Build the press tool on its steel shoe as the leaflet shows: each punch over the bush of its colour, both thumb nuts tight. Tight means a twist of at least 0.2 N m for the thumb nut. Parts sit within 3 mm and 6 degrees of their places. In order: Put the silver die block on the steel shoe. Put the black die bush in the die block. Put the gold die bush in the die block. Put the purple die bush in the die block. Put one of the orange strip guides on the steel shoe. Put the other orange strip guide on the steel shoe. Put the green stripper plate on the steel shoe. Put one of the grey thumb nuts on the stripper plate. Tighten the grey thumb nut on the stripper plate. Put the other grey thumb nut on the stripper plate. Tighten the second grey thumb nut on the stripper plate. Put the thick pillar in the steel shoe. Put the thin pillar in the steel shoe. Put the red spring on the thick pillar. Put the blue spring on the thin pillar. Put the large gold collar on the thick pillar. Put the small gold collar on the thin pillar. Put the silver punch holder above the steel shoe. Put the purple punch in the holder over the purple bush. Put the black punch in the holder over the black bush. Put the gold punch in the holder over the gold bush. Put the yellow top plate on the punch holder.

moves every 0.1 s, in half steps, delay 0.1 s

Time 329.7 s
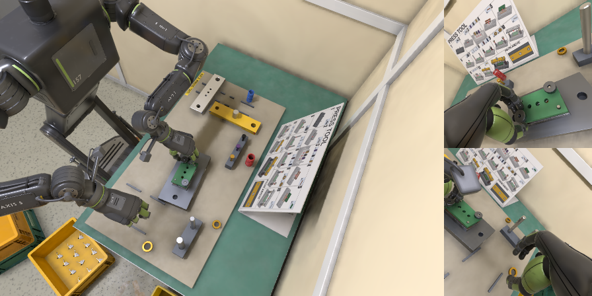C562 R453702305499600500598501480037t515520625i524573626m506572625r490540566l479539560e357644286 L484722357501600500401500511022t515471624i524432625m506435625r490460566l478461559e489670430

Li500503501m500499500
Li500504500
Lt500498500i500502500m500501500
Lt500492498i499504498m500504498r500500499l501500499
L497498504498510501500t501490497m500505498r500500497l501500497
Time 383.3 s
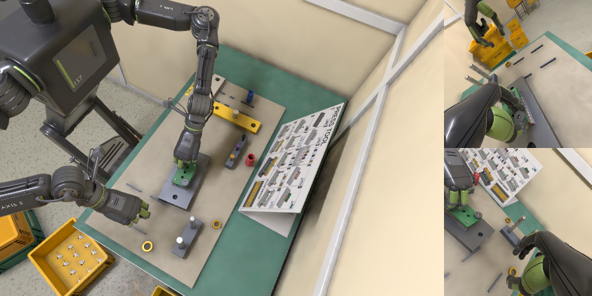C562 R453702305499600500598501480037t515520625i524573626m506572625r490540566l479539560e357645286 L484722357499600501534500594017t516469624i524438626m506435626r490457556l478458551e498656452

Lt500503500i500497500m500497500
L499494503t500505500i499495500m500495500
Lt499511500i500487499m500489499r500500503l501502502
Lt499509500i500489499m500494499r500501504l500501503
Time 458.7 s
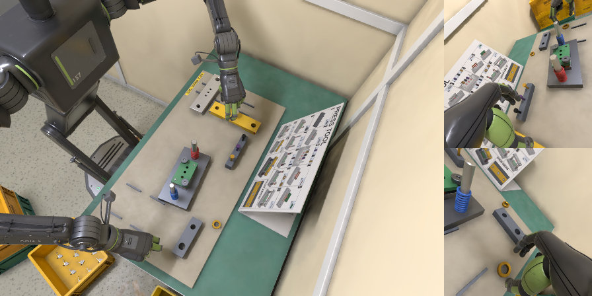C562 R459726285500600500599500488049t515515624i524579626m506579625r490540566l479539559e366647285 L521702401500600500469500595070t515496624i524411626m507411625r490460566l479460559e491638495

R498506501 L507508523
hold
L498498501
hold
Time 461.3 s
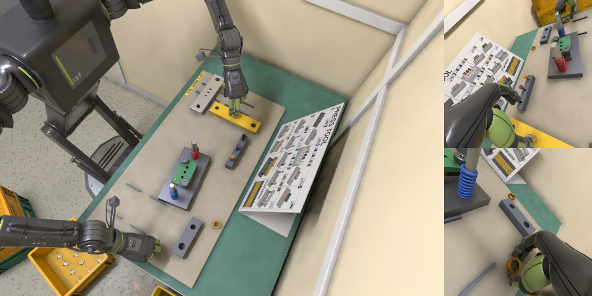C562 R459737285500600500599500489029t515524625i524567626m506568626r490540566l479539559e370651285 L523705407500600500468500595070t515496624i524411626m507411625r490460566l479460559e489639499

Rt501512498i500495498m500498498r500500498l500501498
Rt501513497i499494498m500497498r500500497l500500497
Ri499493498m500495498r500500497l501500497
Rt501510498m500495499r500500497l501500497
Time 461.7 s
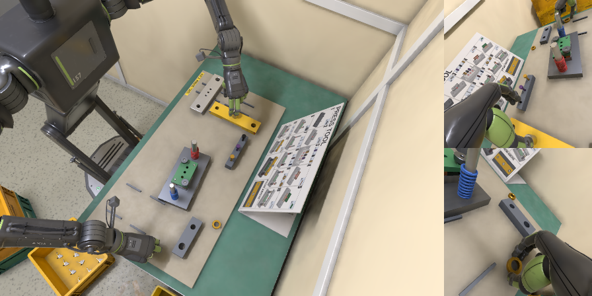C562 R459738285500600500599500489027t515525624i524567625m506568625r490540564l479539558e369651285 L523705407500600500468500595070t515496624i524411626m507411625r490460566l479460559e489640499

Rr500500497
Rr500500497l500500498
Rr500500497l500500498
hold
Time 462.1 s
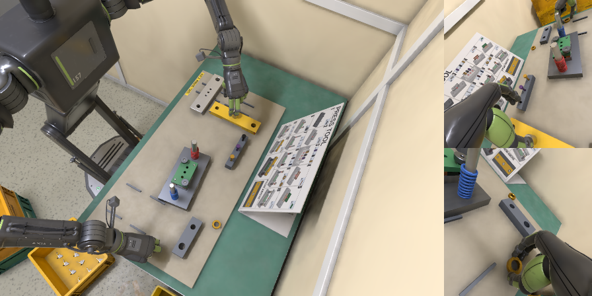C562 R459738285500600500599500489027t515526624i524567625m506568625r490540560l480539555e369651285 L523705407500600500468500595070t515496624i524411626m507411625r490460566l479460559e489639499

Rr500501498l500501498
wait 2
R498494501r499501499l500501499
R498490501
R501484502
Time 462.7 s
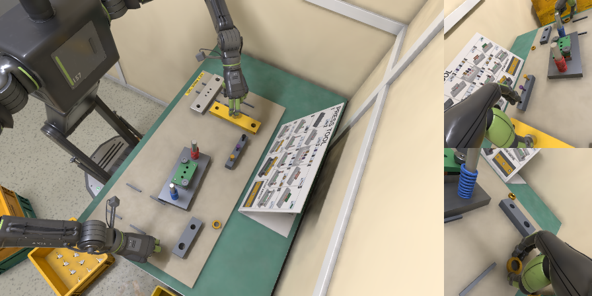C562 R459737285500600500599500489027t515525624i524567625m506568625r490541557l479540552e369651285 L523705407500600500468500595070t515496624i524411626m507411625r490460566l479460559e489640499

R499478503r500501499l500501499
R499476503e498488501
R499478503e500488500
R501482502
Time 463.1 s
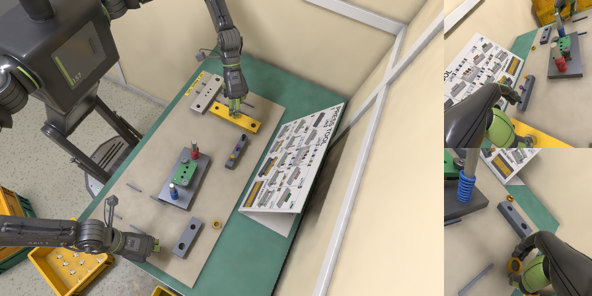C562 R459734285500600500599500489027t515525624i524566625m506568625r490542556l478542551e368649285 L523705407500600500468500595070t515496624i524411626m507411625r490460566l479460559e489639499

R501488502
R499492503
hold
R498496501
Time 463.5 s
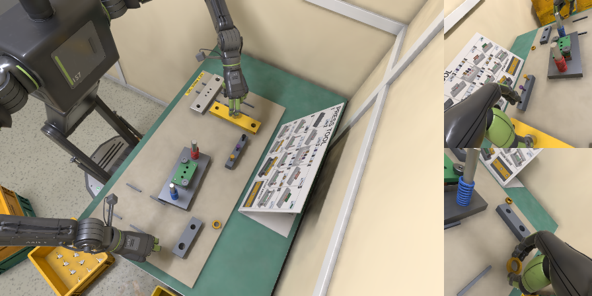C562 R459732285500600500599500489027t515525624i524566625m506568625r490542556l478542551e368648285 L523705407500600500468500595070t515496624i524411626m507411625r490460566l479460559e489639499

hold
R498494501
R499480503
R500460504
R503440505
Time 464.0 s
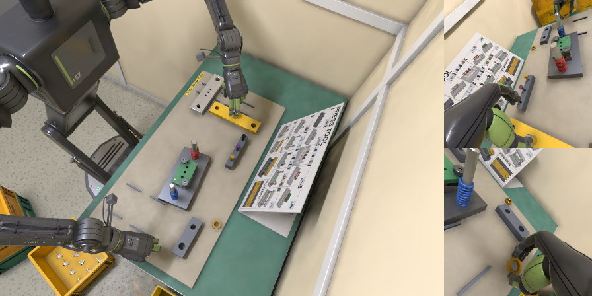C562 R459730285500600500599500489027t515525624i524566625m506568625r490542556l478542551e367648285 L523705407500600500468500595070t515496624i524411626m507411625r490460566l479460559e489639499

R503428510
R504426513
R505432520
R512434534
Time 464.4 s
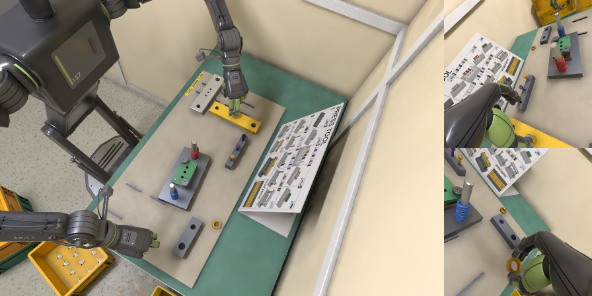C562 R460716287500600500599500489027t515525624i524566625m506568625r490542556l478542551e363644285 L523705407500600500468500595070t515496624i524411626m507411625r490460566l479460559e489639499

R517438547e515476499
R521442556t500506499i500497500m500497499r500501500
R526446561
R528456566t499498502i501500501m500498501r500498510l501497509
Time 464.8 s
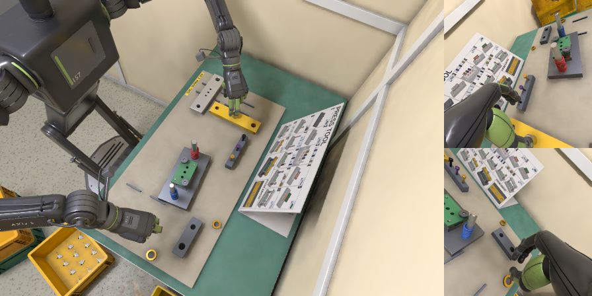C562 R464703296500600500599500489011t516535622i523560624m506563624r490542556l478542551e366640285 L523705407500600500468500595070t515496624i524411626m507411625r490460566l479460559e489639499

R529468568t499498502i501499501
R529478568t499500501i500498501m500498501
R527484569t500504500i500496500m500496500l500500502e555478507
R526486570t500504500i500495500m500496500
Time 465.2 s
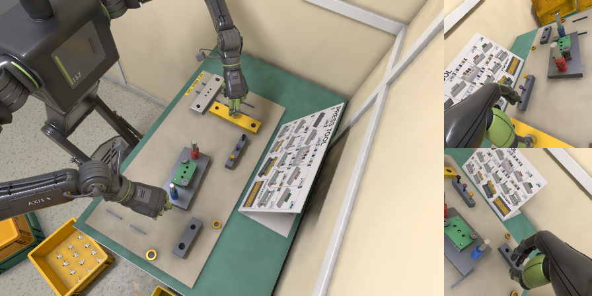C562 R471695310500600500599500489011t515534624i524559625m506561625r490540565l479539559e375636285 L523705407500600500468500595070t515496624i524411626m507411625r490460566l479460559e489639499

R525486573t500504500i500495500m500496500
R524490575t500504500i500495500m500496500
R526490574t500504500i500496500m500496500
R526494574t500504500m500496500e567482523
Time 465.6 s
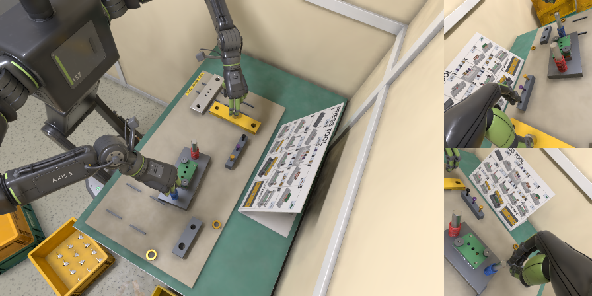C562 R477693326500600500599500489000t515539624i524553626m506556625r490540566l479539559e388632288 L523705407500600500468500595070t515496624i524411626m507411625r490460566l479460559e489639499

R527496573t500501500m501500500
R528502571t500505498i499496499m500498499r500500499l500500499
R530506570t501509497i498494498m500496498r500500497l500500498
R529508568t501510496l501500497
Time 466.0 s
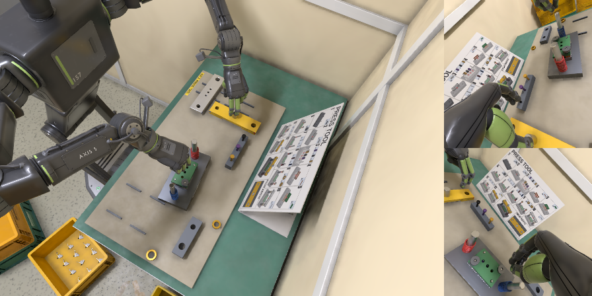C562 R483693342500600500599501489000t515542624i524551626m506553625r490540566l479539559e402630293 L523705407500600500468500595070t515496624i524411626m507411625r490460566l479460559e489639499

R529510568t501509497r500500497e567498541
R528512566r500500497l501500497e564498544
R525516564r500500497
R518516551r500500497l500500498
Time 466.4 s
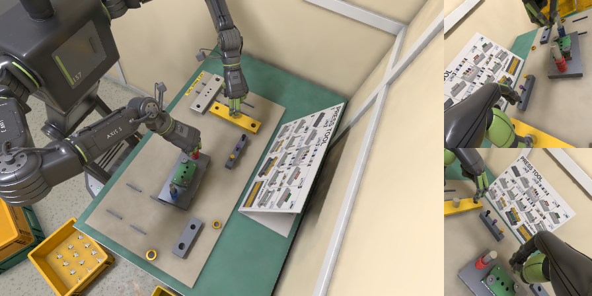C562 R490695357499600500599501489000t515543624i524550626m506552624r490540562l480539556e417629302 L523705407500600500468500595070t515496624i524411626m507411625r490460566l479460559e489639499

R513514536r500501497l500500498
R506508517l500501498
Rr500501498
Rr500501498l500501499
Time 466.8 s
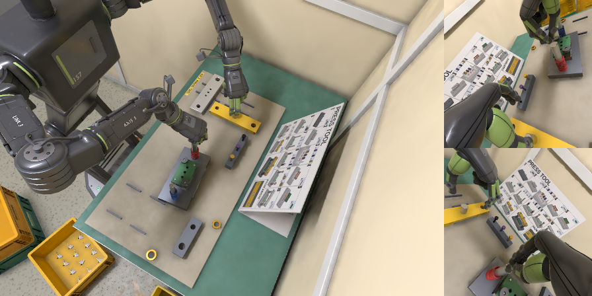C562 R494699366499600500599501489000t515543624i524550626m507552624r490541558l479539553e424632308 L523705407500600500468500595070t515496624i524411626m507411625r490460566l479460559e489639499

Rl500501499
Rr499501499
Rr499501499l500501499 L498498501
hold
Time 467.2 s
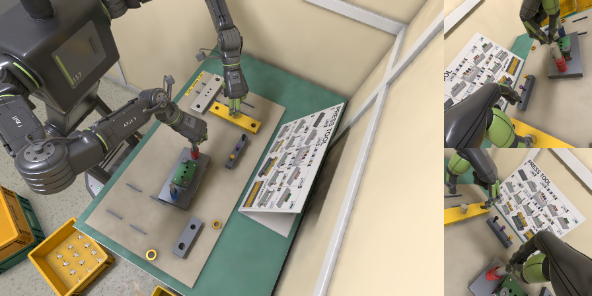C562 R494699366500600500599500489000t515543624i524550626m507552624r490542557l479541552e424632308 L523705407500600500468500595070t515496624i524411626m507411625r490460566l479460559e489639499

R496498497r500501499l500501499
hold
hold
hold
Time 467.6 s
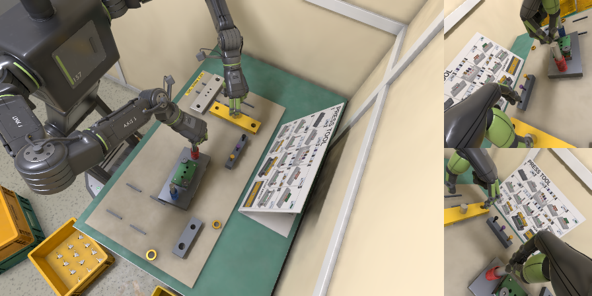C562 R494699366500600500599500489000t515543624i524550626m507552624r490543556l478542551e424632307 L523705407500600499468500595070t515496624i524411626m507411625r490460566l479460559e489639499

Rt501507498i499498499
Rt500494502i501511503m499492492r500500501
Rt500476504i500529504m498487476r500498502l500499501
Rt498454501i495545500m499490462r500498506l501497503
Rt500455497i494536497m500498464r500498508l501497505
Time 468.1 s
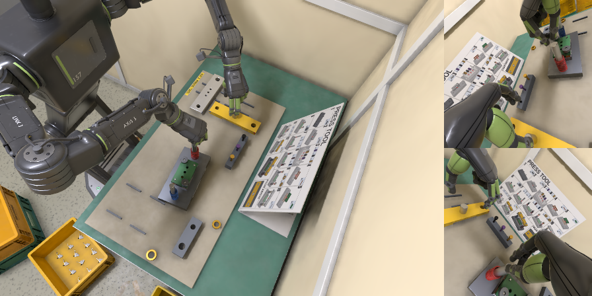C562 R494699365500600500599500489004t515535626i525564629m505544614r490542557l478542551e424632307 L523705407500600500468500595070t515496624i524411626m507411625r490460566l479460559e489639499

Rt501470496i495522496m501504477l500499504
Rt501485497i495514496m501503490r500500504l500500506
Rm501501496r500500502l500500504
Rm501501498
